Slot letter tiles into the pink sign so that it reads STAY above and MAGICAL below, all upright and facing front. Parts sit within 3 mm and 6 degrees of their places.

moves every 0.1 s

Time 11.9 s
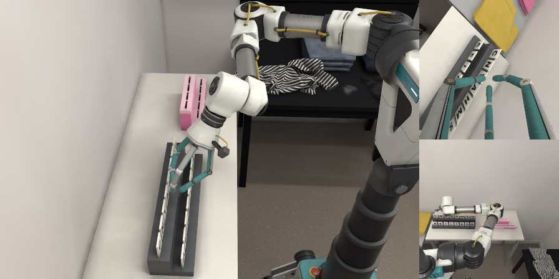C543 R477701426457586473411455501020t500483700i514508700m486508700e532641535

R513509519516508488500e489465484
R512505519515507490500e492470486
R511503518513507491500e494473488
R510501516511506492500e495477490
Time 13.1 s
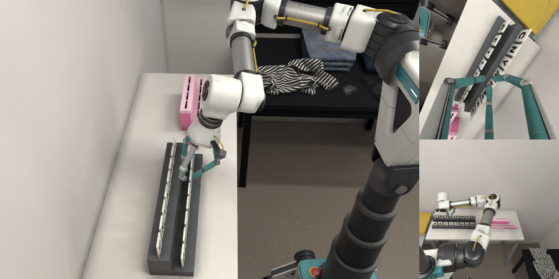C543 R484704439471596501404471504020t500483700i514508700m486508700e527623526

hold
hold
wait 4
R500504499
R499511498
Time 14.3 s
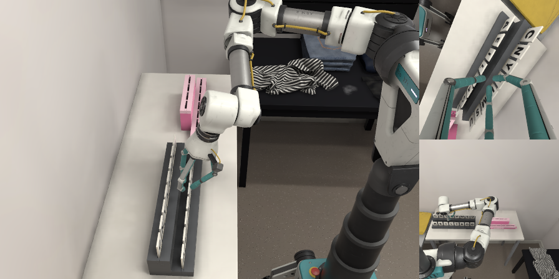C543 R482717439471596501404471504020t500483700i514508700m486508700e526629525

R499553497e499530494
R500546498e500526495
R501534499e501518498
R501524499
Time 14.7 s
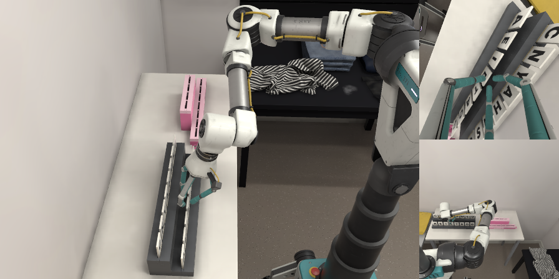C543 R481732438471596502404471504020t500483700i514508700m486508700e526638522

R502515500499501500500
R501509499
hold
hold
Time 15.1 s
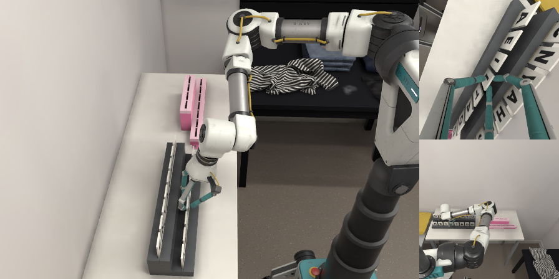C543 R481736438471596501404471505020t500483700i514508700m486508700e526641522

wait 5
R500499500
hold
hold
R501499499
hold
hold
Rt500505500i496497500m504497500
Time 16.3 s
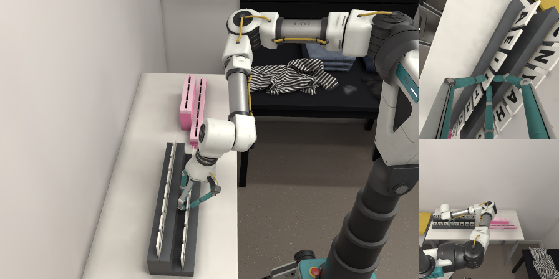C543 R481736438471596501404471505020t500483700i514508700m486508700e526641522

hold
Rt500505500i496497500m504497500
Rt500505500i495498500m505498500
Rt500501500i495498500m505498500
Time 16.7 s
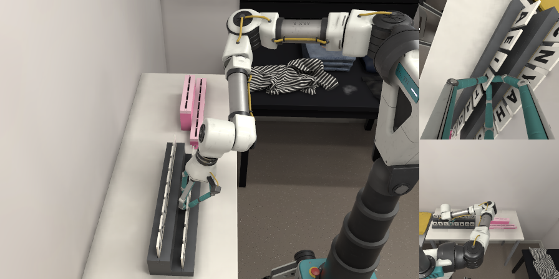C543 R481736438471596501404471505010t500489700i510506700m490506700e526641522

Ri495497500m505497500
Ri495496499m505496499
Rt500507498i493495497m507495497
Rt500519493i479487489m521487489
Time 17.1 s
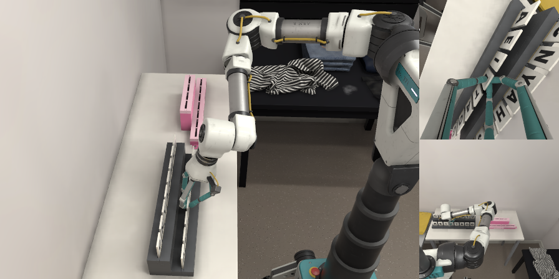C543 R481736438471596501404471505004t500488700i505504700m495504700e526641522

Rt500530486i466480479m534480479
R501496499t500533484i462477475m538477475
R501493499
R501488499
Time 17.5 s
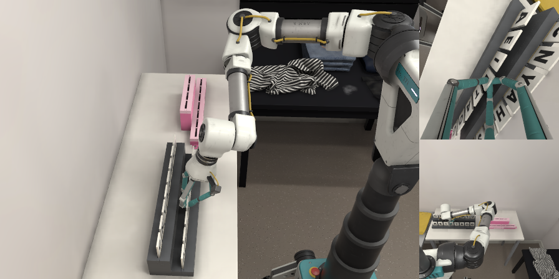C543 R481735438471596501404471505000t500492698i504504699m497504699e526641523

R501485499
R504480499
R508474499
R518469503e503482512
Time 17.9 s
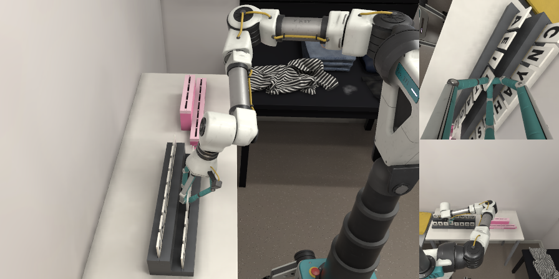C543 R482729438471596501404471505000t500492698i503504699m497504699e526638524

R528466511e507479521
R532468527e514481534
R527473545e523485548
R517480560e532489559
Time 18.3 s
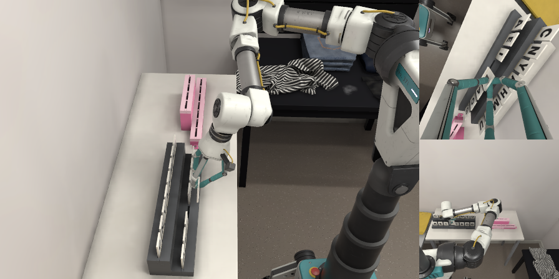C543 R491719446471596501405471505000t500492698i503504699m497504699e530632533

R509486569e538490561
R505490571e544492561
R502491571e547494557
R501493570e549496553
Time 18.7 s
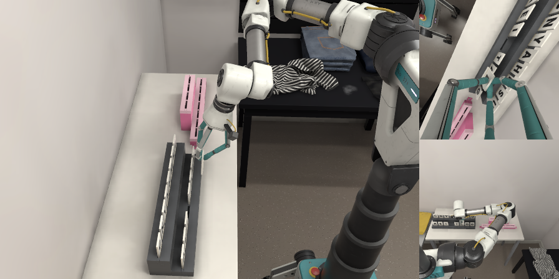C543 R493715470471596500404471505000t500492698i503504699m497504699e544629554

R500495571501500500500e553498549
R499496571e555500545
R499496571e554500541
R499496571e555501535
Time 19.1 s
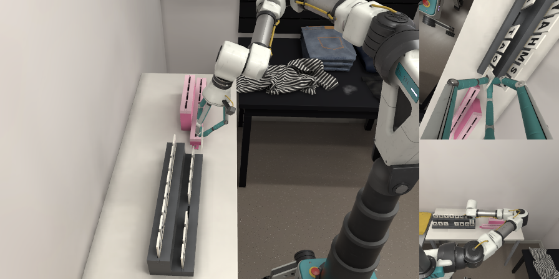C543 R492714494471596501404471505000t500492698i503504699m497504699e562628570

R498496571501500500500e554501531
R498496571e552501526
R498497571
R498496571
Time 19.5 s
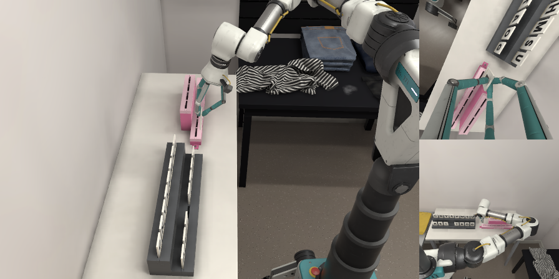C543 R491713519471596501404471505000t500492698i503504699m497504699e579628579

R498497571
R498497571501500501500
R499498571
R499498571
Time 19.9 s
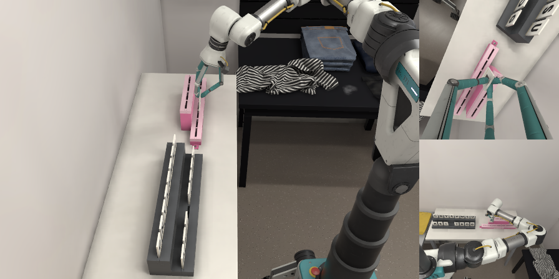C543 R490713543471596501404471504000t500492698i503504699m497504699e592630584

R499499571
R499500571
R500501571
R501502571
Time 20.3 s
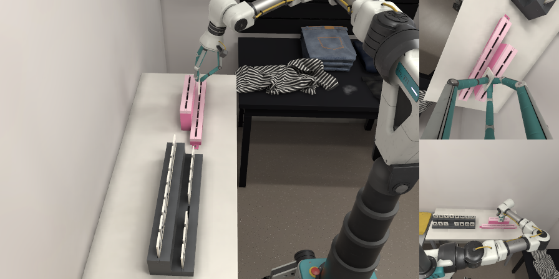C543 R489713568471596501405471504000t500492698i503504699m497504699e600630586

R502504571
R503507570
R504511568
R505517558
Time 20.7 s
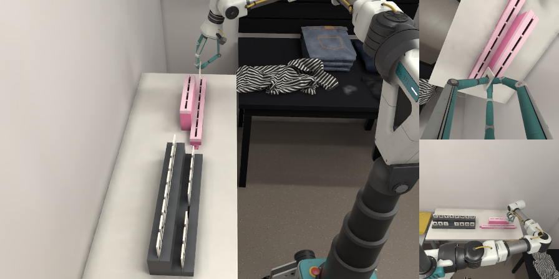C543 R489716592471596501405471504000t500492698i503504699m497504699e602631586

R504524542
R503527524
R502525510
R502519502
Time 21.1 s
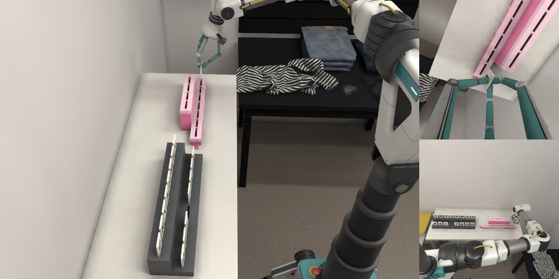C543 R490724604471596501405471504000t500492698i503504699m497504699e600632586

R502512499
R501506498
R501502498
R501500498
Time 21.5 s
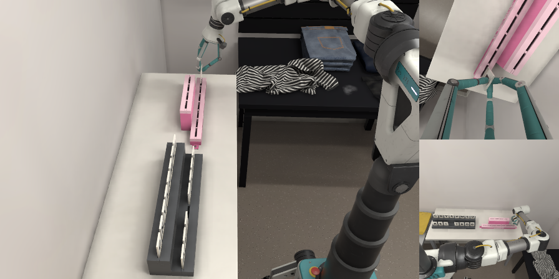C543 R490728604470596502405470504000t500492698i503504699m497504699e599632585

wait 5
R502498498
hold
hold
hold
hold
R501500499
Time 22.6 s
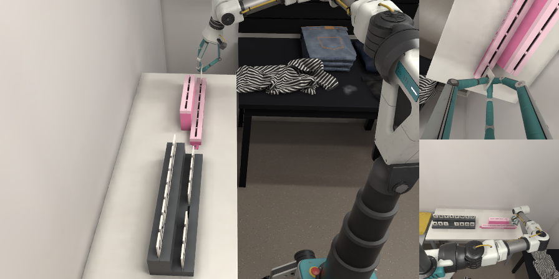C543 R490728604470596502405470504000t500492698i503504699m497504699e600632585

R501503499
R501506498
R501508498
R500509498
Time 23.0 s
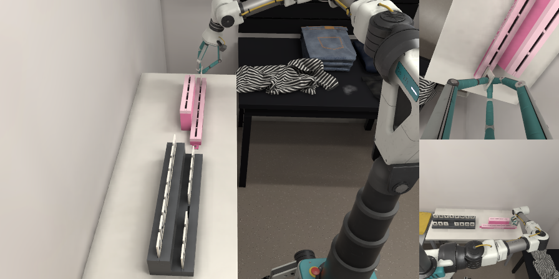C543 R490731604471596502405470504000t500492698i503504699m497504699e599632585

R499509499
R498508499
hold
hold
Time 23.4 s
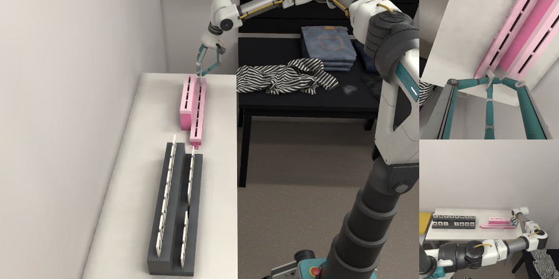C543 R489734604471596502405471504000t500492698i503504699m497504699e597633585

hold
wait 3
R500499498
hold
hold
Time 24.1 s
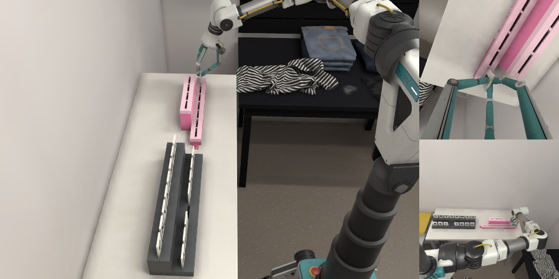C543 R489734604471596502405471504000t500493698i503504699m496504699e597633585

hold
Rt500529486i464477476m536477476
Rt500521491i474483484m526483484
Rt500504498i494494495m506494495
R500498499t500493501i509503500m491503500
R500495499t500491502i510504501m490504501
